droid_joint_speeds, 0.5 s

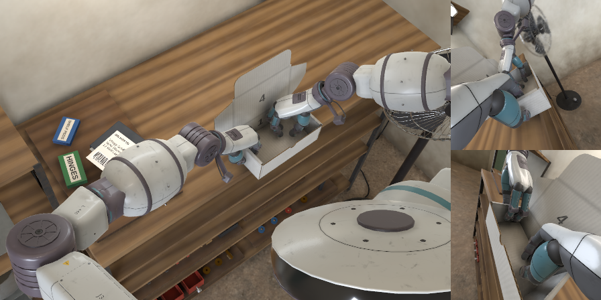R joints 64 87 -80 107 99 -28 -31, 524 -480 883, 0 0 -100, 78 63 -1, 16, tips 21 40 153, 29 75 154, 6 77 154. L joints 89 10 -104 92 79 -28 -6, 532 -312 900, 1 -17 -98, -1 98 -17, 5, tips 21 -55 151, 30 -79 154, 6 -82 153. Torso joints 540. Base. Camera 26 310 2158, 37 -40 -84, -68 -74 5

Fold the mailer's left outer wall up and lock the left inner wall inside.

[0.00, 0.00, 0.00, 0.00, 0.00, 0.00, 0.00, 0.85, 0.000, -0.002, 0.001, 0.000, 0.000, 0.000, 0.000, 0.000, 0.000, 0.22, -0.33, -0.13, -0.22, 0.16, -0.55, 0.13, 1.00, -0.002, 0.006, 0.003, 0.000, -0.007, 0.002, 0.000, -0.003, 0.002, -0.001, 0.000, 0.000, 0.000]
